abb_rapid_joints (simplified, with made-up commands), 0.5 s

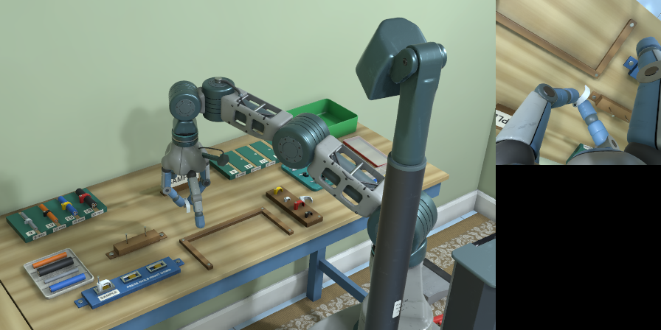R joints 41 -66 58 32 -40 89 -15, 626 166 101, 1 0 -100, 18 98 0, 5, tips 0 -12 158, 107 0 150, 0 12 158, -107 0 150. Torso joints 466. Base. Camera -677 833 1091, 72 -46 -52, -53 -85 3
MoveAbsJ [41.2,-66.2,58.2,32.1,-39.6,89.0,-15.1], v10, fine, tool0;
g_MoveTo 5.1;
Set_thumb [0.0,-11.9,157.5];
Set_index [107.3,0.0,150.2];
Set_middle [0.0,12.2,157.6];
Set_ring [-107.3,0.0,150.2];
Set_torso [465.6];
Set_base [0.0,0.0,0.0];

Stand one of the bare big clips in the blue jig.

MoveAbsJ [32.9,-64.3,57.8,32.7,-52.3,88.8,-33.0], v200, fine, tool0;
g_MoveTo 0.0;
Set_thumb [0.0,-7.5,155.5];
Set_index [113.7,0.0,146.1];
Set_middle [0.0,4.3,153.7];
Set_ring [-113.7,0.0,146.1];
Set_base [-0.1,-0.1,0.0];
